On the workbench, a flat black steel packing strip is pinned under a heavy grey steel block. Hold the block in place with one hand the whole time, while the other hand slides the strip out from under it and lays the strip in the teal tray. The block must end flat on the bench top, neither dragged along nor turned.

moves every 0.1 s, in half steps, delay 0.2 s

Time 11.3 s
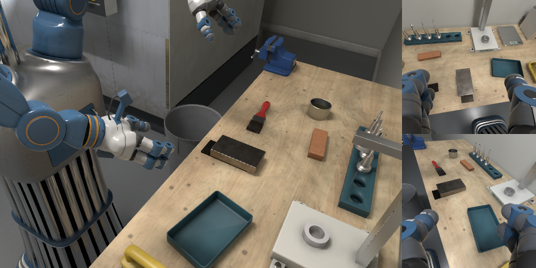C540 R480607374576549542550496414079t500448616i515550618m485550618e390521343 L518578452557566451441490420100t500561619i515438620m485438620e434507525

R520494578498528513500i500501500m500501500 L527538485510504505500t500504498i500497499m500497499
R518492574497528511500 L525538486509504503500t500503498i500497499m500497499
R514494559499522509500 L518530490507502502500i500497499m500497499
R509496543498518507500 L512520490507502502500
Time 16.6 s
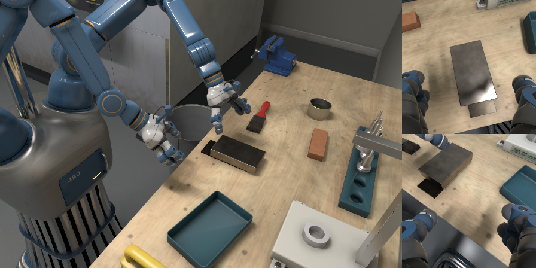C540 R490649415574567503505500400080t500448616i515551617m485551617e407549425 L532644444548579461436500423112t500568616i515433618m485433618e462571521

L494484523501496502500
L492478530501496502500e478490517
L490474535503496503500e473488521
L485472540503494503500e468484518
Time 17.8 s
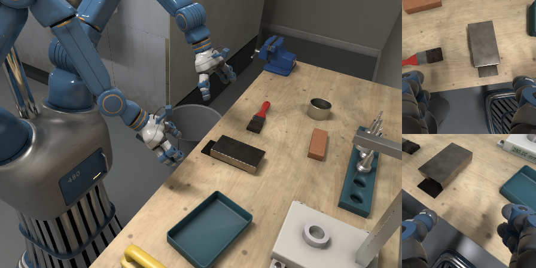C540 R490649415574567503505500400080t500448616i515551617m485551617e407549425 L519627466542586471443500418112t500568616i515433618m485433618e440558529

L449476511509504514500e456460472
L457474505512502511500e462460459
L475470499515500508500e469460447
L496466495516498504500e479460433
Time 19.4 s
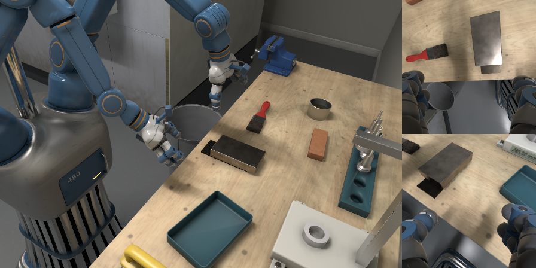C540 R490649415574567503505500400080t500448616i515551617m485551617e407549425 L528624448529595506446521419112t500568616i515433618m485433618e447544481

L517560474491496511500e552542499
L514554479489496512500e545542503
L512548484488494510500e540538507
L510540486490494507500e532532509
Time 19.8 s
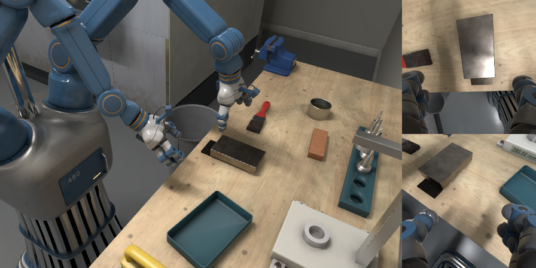C540 R490650415574567503505500400080t500448616i515551617m485551617e407549425 L533638441520598501447512416112t500568616i515433618m485433618e460554478

L507534489492494507500e528530508
L504526493494496506500e521524508
L505516496495498504500e514516506
L504510499496498501500e507510504
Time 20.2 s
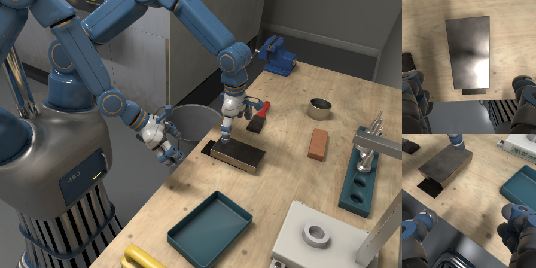C540 R490650415574567503505500400080t500448616i515551617m485551617e407549425 L535647438513599495450503413112t500568616i515433618m485433618e468562480

L499504498e503506503
Le501502502
hold
hold
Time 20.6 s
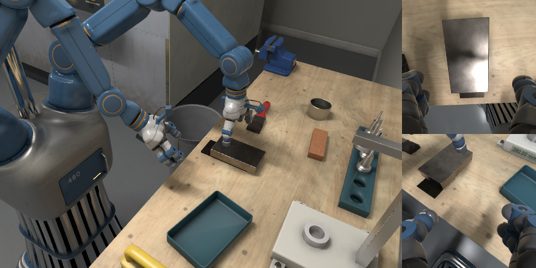C540 R490650415574567503505500400080t500448616i515551617m485551617e407549425 L536648438512599493451500413112t500568616i515433618m485433618e470564481

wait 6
R499502504503500503500
R500508513506500506500
R498514520507500510500e507502496 L499500498
R498518528509498516500e508502493
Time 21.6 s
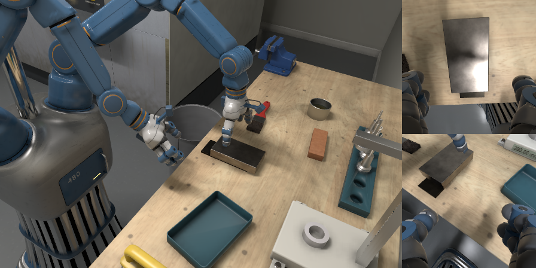C540 R490650416573568504505501400080t500448616i515551617m485551617e407549424 L536648438513599493451500413112t500568616i515433618m485433618e470564481

R496520535510498520500e511502482
R493524533511500522500e515502473
R488526531508502525500e517504466
R482530524502504529500e519506459
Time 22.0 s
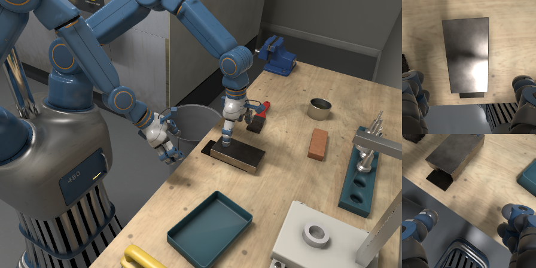C540 R489654422564576510505509401080t500448616i515551617m485551617e409550422 L536648438513599493451500413112t500568616i515433618m485433618e470564481

R478528517496506528500e521508452
R479522506491506524500e521508445
R489510499486508515500e520510444
R504498499483512505500e523516447
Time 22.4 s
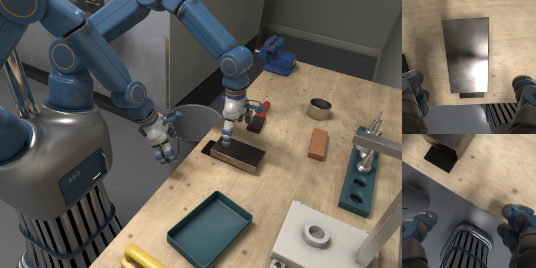C540 R485661427547588507499509400080t500448616i515551617m485551617e413551414 L536649438513599493451500413112t500568616i515433618m485433618e470564481

R520492502480514496500e528524456
R531490512479514487500e533532471
R539488524483514480500e536538481
R543478531489514472500e535538485
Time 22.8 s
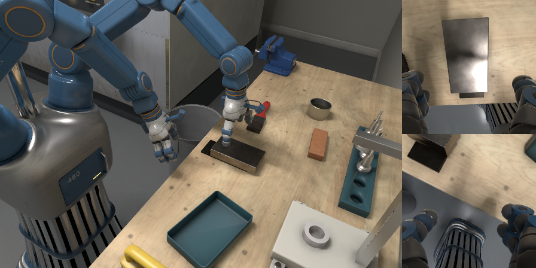C540 R487660427546588491489495401080t500448616i515551617m485551617e419554403 L536648438513599493451500413112t500568616i515433618m485433618e470564481

R545470530496516468500e529534487
R541464525501516468500e526530488 L498498501
R534466521504514474500e519526488
R526470517506510477500e514520491
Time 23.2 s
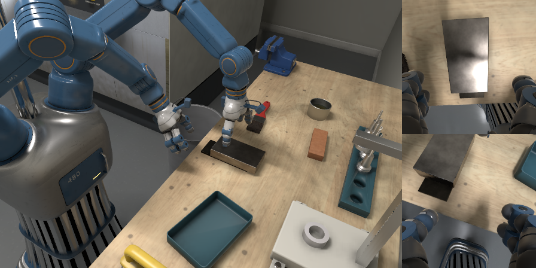C540 R497655434561576479476493403080t500448616i515551617m485551617e426563399 L536648438513599493451500413112t500568616i515433618m485433618e470564481

R516480510504506484500e509512495
R507488504501504491500e504506499
hold
hold
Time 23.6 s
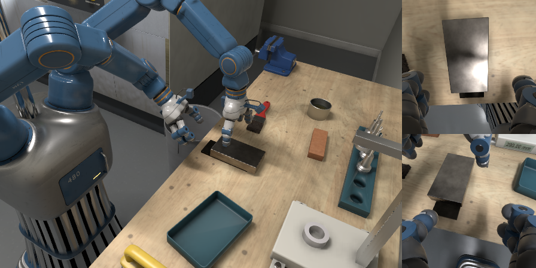C540 R502649437570567477469500405080t500448616i515551617m485551617e429567397 L536648438513599493451500413112t500568616i515433618m485433618e470564481

hold
R504510505496498499500 L494518502501500504500
R507520510493498498500 L490540503505500509500
R510528514491500499500 L491558505505500509500
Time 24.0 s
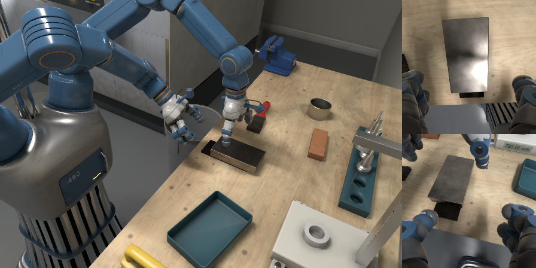C540 R502649437571567476468500405080t500448616i515551617m485551617e430567397 L536649438512599493451500413112t500568616i515433618m485433618e470564481

R513532515489498499500 L493564504504500507500
R510530514489498499500 L493562504
R509526514491498499500 L496554501
R508522512493498498500 L498542501
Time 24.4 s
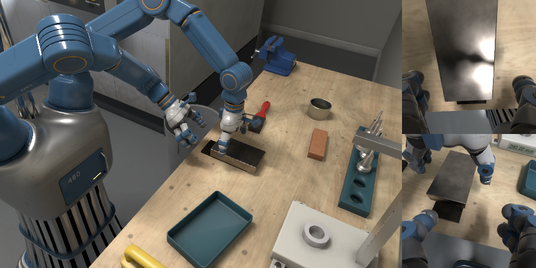C540 R505656439572564472470493405080t500448616i515551617m485551617e433572403 L534662439506600497451500413112t500568616i515433618m485433618e474569479

R507516508493500498500 L498532501
R503508503 L498516501
hold
hold
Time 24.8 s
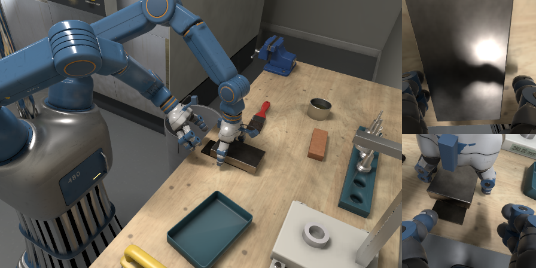C540 R507661442572562469470488405080t500448616i515551617m485551617e436577408 L534671439506600497451500413112t500568616i515433618m485433618e477574477

hold
L499500498
R505502503 Lt500495500i500505500m500505500
R512510507500504500500 L502500499
R519516509500508500500 L506500498t500495500
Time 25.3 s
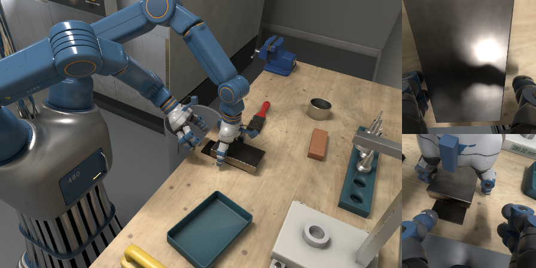C540 R507661442573562469470488405080t500448616i515551617m485551617e436577408 L534671439506600497451500413112t500568616i515433618m485433618e477574477

R524518509500510500500 L506500498t500495500i500504500m500504500
R526520511500510500500 L506498498t500495500i500504500m500504500
R526520511500508500500 L505498496t500495500i500504500m500504500
R523520508500508500500 L505500496t500495500i500504500m500504500
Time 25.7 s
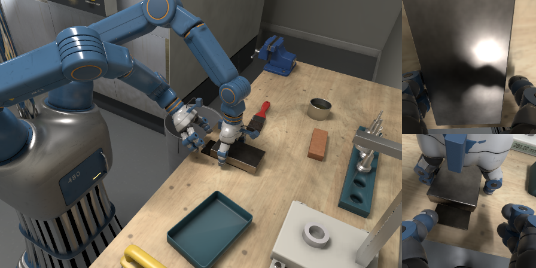C540 R511664443571562466465488407080t500448616i515551617m485551617e438582412 L535671438506600497451500413101t500562616i515439618m485439618e477575476

R520520504499506498500 Lt500495500i500504500m500504500
R513522502500504500500 L504500499t500495500i500501500m500499500
R506520500 L503500497t500495500i500499500m500499500
R502514499 L501500498t500495500
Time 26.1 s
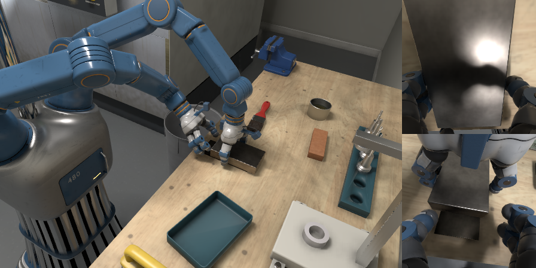C540 R516669445569562461459488409080t500448616i515551617m485551617e440590417 L536671438506600497451500413091t500556616i515443618m485443618e478576476

Lt500495500
R500500500 Lt500497500i500503500m500503500
Lt500490500i500511501m500510501
Lt500482499i500517501m500516501
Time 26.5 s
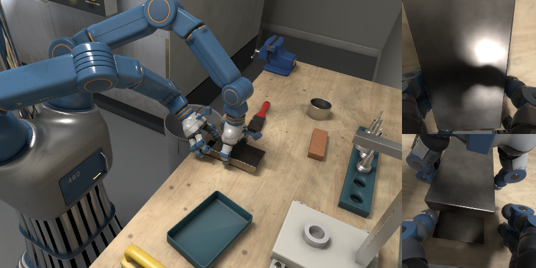C540 R517672445568562461459488410080t500448616i515551617m485551617e441593418 L536671437506600497451500413087t500552616i515442617m485442617e478576476

R498504501 L500498500502500499500t500480498i500518501m500517501
R499512502 L500498500506500498500t500479497i500518500m500518500
R500516500 L500498500507500496500
R496514495 L500498500509500495500
R486512483500494500500 L500498500509500495500
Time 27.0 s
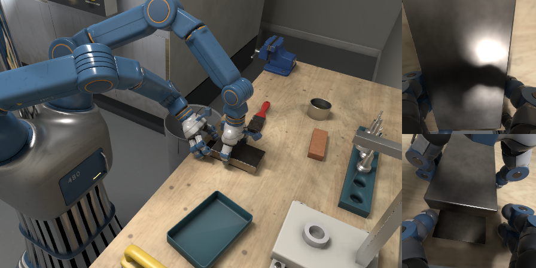C540 R518673445568562461459488410080t500448616i515551617m485551617e441594418 L536671437507600499451502413084t500550616i515444618m484444618e478576475

R475512466498484501500
R465512454497478503500t500501500
R461512449497476505500t500508501i500497500m499497500
R466512450497474505500t500514501i500494500m499494500
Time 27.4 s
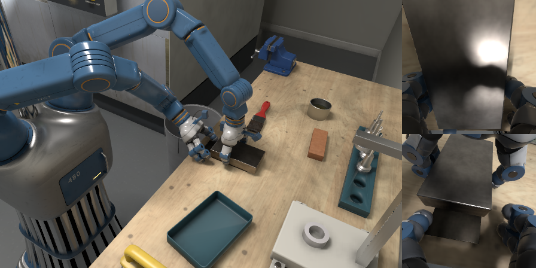C540 R515674441573560467466490407088t500440615i515551617m486551617e441591414 L536671437508600500451504413084t500550616i513444618m483444618e478576473

R470512449495474504500t500520501i500490500m499490500 Li503518500m503517500
R474512456495480504500t500518501i500493500m499494500
R482512470495490506500t500508501i500505500m499506500
Ri500507500m498510500
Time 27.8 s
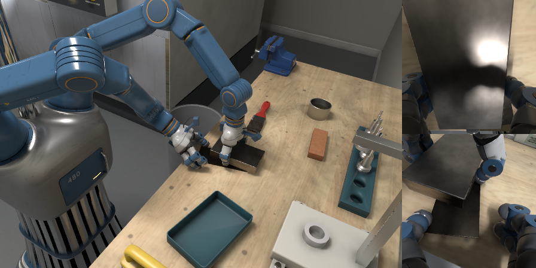C540 R510674433577560481483490402079t500442615i515545617m486544617e439583402 L536671437508600500452504412084t500550616i513444618m483445618e478576473

Rt500506501m498511500
Rt500508501m498508500
R497508497i500503500m499506499 L501498504504504499500
R502496508495502504500t500509501 L501498504500504500500
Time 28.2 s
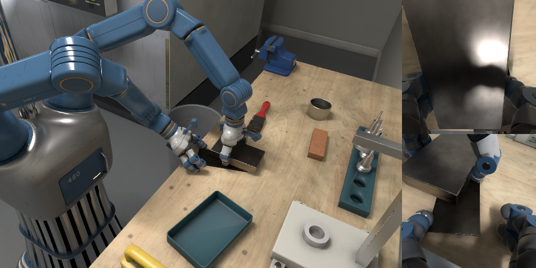C540 R509674431577561483486491401085t500443615i515549617m485551617e438582399 L536671437508600500452504412084t500550616i514444618m483444618e478576473

R507492517t500510501m500500499 L501498504498502501500
R511496522496504501500m500497500 L501498504496502501500
R508504520t500502500 L501498504495502504500
R504508513t500497500 L501498504493502504500
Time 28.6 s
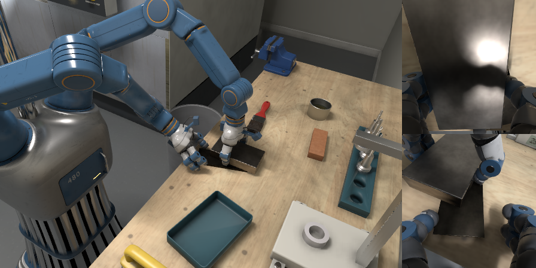C540 R510673434576562481484489402080t500450616i515551618m484555617e438582401 L536671437507600498452502412084t500551616i514444618m484445618e478576474

R502510508t500495500 L501498502491502505500
R501510510 L502498499489502505500
R502512527498504501500t500495500 L502500499491502505500
R503512551499512502500t500494500
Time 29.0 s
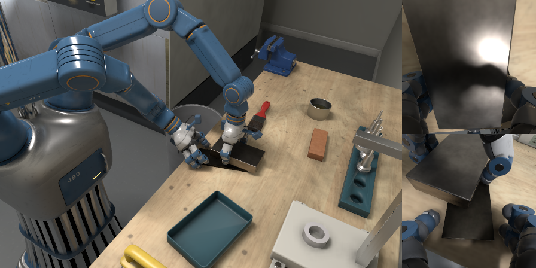C540 R511674436576561480483489402078t500451616i515551618m484552617e439584404 L536671437504600494451496413084t500551616i515444618m484445618e478577477

R502512562499518502500t500493499
R501512565499516502500t500492499m499493501
R503512558499514502500t500493499m497489502
R505512557501514504500t500492499m497485502
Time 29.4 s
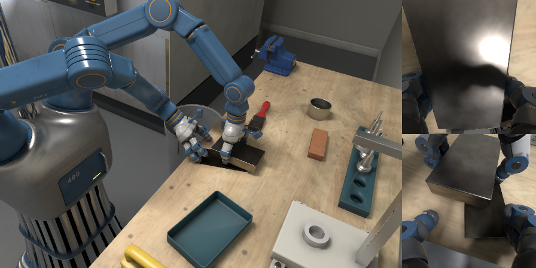C540 R512674445574561471473489405084t500450616i515552618m487562616e440587413 L536671438503600492451495413084t500551616i515444618m485444618e479578478

R507512556501514504500m496483502
R511512555499514502500m496480502
R515512556499514502500m496478502
R517512555501514502500m495476501
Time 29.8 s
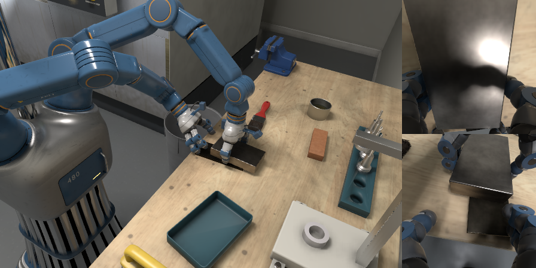C540 R514674455570561463462488408088t500447615i515552618m487563616e440593423 L536671438503600493450495413084t500550616i516444617m486444617e479577478

R522512552501514502500m496474500
R528512550501516502500m495472500
R522514539502516501500m495471499
R511514522m496470499 Li497518500m497519500
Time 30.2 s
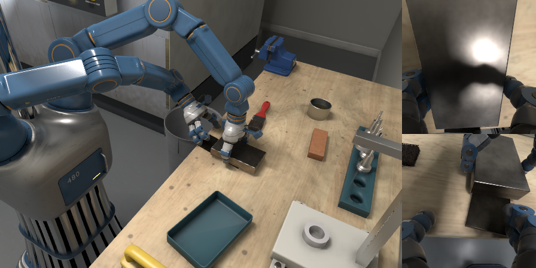C540 R518673465564561454450487414088t500445615i515552618m486561616e438604436 L536671438504600493450496413084t500550616i517444617m487443617e479577478

Rt500498501m495471498
Rm494471497
R505514509m494470497
Rt500499500m494470496
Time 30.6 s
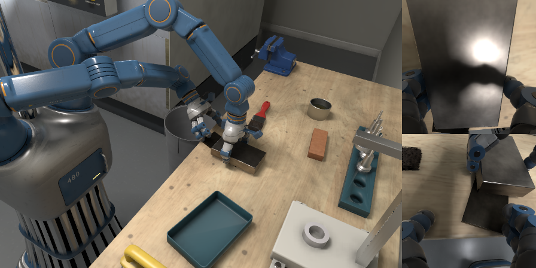C540 R520673468561561450445487418087t500444616i515552618m486557617e436614444 L537671438504600493450496414084t500550616i517444617m487443617e479578478

Rt500499500m494471496
Rt500499500m494472496
R506512498t500502500i500499500m497489501
R508502477504502499500i500498500m498494501 L498502499499498502500
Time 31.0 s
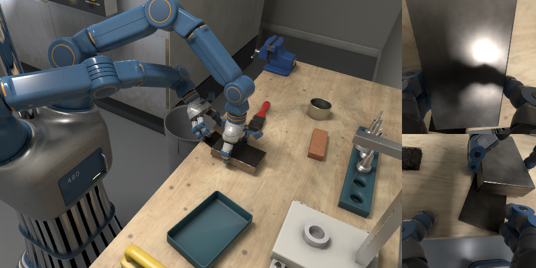C540 R520673468561561450445487418085t500445616i515552618m486553617e435614444 L537671438504600493450496414084t500550616i517444617m487443617e479578478

R509496455502506499500t500507500i500495500m499493501 L497502497502498499500
R510498443502508499500t500511500i500492500m499492500 L497500497504498499500
R504502451501506498500t500501500i500501500m499503500 L498500499506498498500
R501504475501504498500i500503500 L498500499507498496500
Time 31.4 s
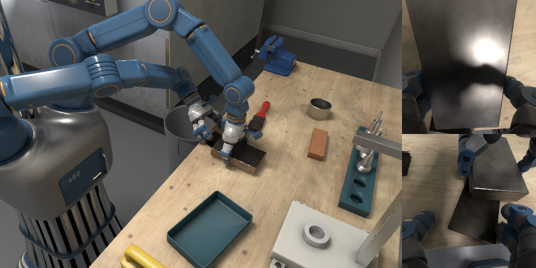C540 R521673462559562448443487419077t500448616i515549618m485547618e437611440 L537671438505600495450498414084t500550616i517444617m486443617e478577476

R498508492m500505500 L498500499509498495500
R492510494t500497500 L498500501511498495500
R484512488499496502500 L498500501510498493500
R471512480499488502500
